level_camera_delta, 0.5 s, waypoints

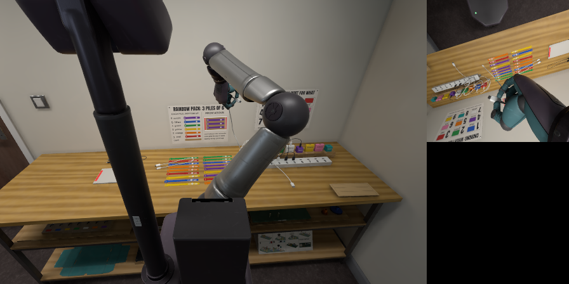R 98 283 817, 65 41 64, -44 89 -13, 2, tips 18 35 106, 18 59 108, 7 45 63, -10 43 56, -22 42 51. Base. Camera 823, 0 52 85, 100 0 0

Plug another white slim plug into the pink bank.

R498500500500500500498t502517489i505482487m500500500r500500500l500500500 B500497500
